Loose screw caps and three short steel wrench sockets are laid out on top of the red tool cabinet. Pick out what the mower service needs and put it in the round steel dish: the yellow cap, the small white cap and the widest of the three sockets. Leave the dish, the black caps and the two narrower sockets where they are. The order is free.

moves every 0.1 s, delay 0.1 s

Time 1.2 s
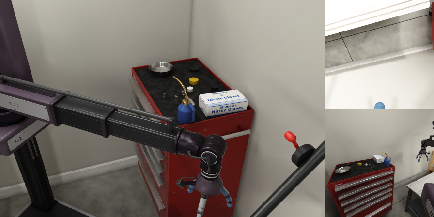C533 R534700415500600500544500590142t500418647i571541647m429541647e512639425

hold
R500497500
R500490500e500490500
R500481500e500481500
R500471500e500475500
R500466500e500471500
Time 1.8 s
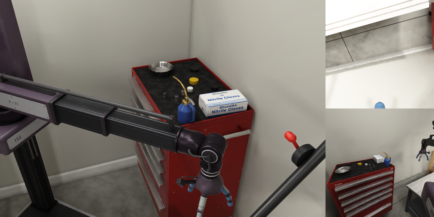C533 R534698415500600500544500590142t500418647i571541647m429541647e512637425

R500465500e500470500
R500469500e500470500
R500476500e500477500
hold
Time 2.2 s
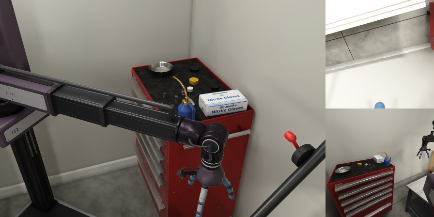C533 R534688415500600500544500590142t500418647i571541647m429541647e512627425

hold
R500500500
hold
hold
R494500512500499499500t500505500i495497500m505497500
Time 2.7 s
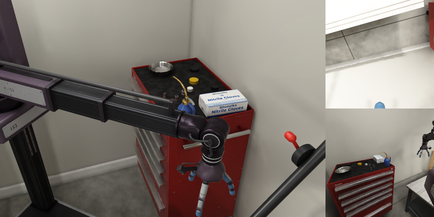C533 R534685415500600500544500590142t500418647i571541647m429541647e512623425

R488500526t500511500i491495500m509495500
R479500545500498498500t500511500i490494500m510494500
R473500557499497498500t500509499i491495499m509495499
R470500563499496497500t500507500i491495500m509495500
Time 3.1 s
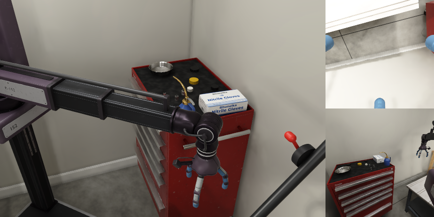C533 R530685423501600500543499590124t500429647i561535647m439535647e508623431

R469500566500496497500t500505500i490495500m510494500
R469500567500496497500t500506500i490494500m510494500
R469500567500495497500t500507500i490494500m510494500
R469499568500494497500t500508500i490494500m510494500
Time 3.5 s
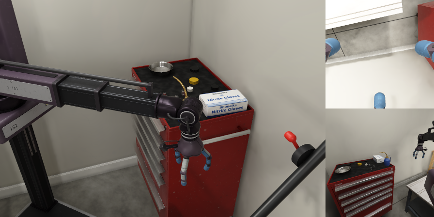C533 R521685445505600499539499592101t500438647i549528647m451528647e496623450

R470499567501494497500t500508500i490494500m510494500
R470499568501494497500t500508500i496497500m504498500
R471500568501493497500t500508500i496497500m504498500
R471500568501493497500t500509500i496498500m504498500
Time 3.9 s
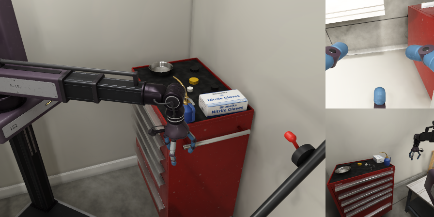C533 R512685467508600500533498595080t500448647i540523647m460523647e484623470

R472500568501492496500t500506500i499500500m501500500
R473499568501492497500t500507499i489494498m511494498
R474499569501491497500t500502500i499499500m501499500
R475499569501491497500t500504499i495497499m505497499
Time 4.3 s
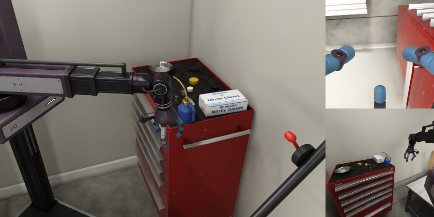C533 R504685489512599501524496597064t500457646i533519646m467519646e473624488

R476499569502491497500t500501500i503502500m497502500
R476499569502490497500i503502500
R478499570502490497500
R479499571502490497500
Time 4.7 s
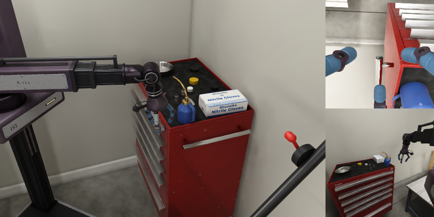C533 R497684511515599503514495599066t500458646i535520646m465520646e464624506

R481499571502490497500
R483499571503490498500
R485498572503489498500
R489498572503489498500
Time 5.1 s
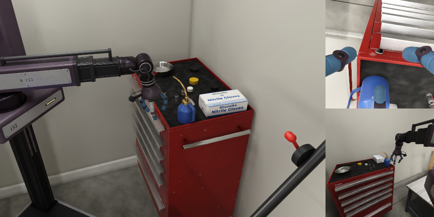C533 R491684534517598507503493600067t500458646i536521646m465521646e457624523

R491498573503490498500
R495499573503490498500
R499499573503491498500
R504499573503491498500
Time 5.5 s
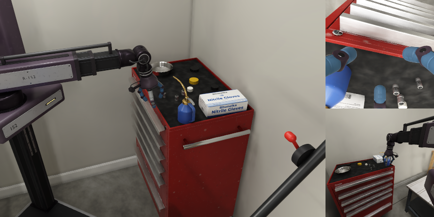C533 R489683558519598511491490599067t500458646i536521646m465521646e454623540

R509498572503493498500
R516498571503494498500
R523498569503495498500
R532498565504496498500
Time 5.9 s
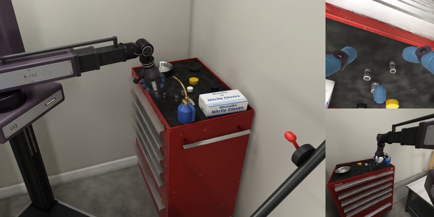C533 R493683581520597516483488598067t500458646i536521646m465521646e457624558

R539498561504498498500
R546498555504500498500
R552498550503501498500
R558498543503503499500
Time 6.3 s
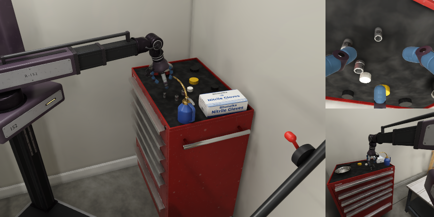C533 R506682600522596519481485597067t500458646i536521646m465521646e469624574

R563498537503504499500
R567497530504505499500
R567497524504505498500
R558497517503505498500
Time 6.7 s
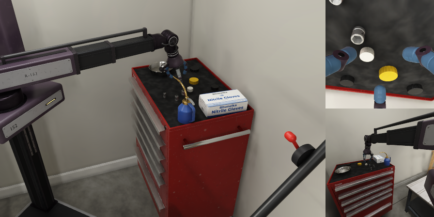C533 R526682612524595522485482597067t500458646i536521646m465521646e487624585

R545498511502504499500
R527498506
R513499503
hold
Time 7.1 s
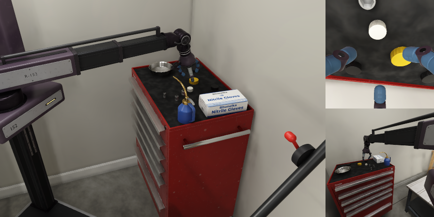C533 R540681615525594523488480597067t500458646i536521646m465521646e502623589

hold
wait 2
R500504500e499505500
R500512500e499513500
R500523500e500521501
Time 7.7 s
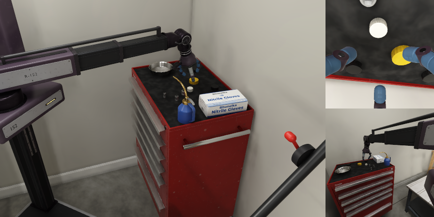C533 R541682615526594523488479597067t500458646i536521646m465521646e503624589

R500531500e501527502
R500537500e502530502
R500537500e502530502
R500535499e501530501
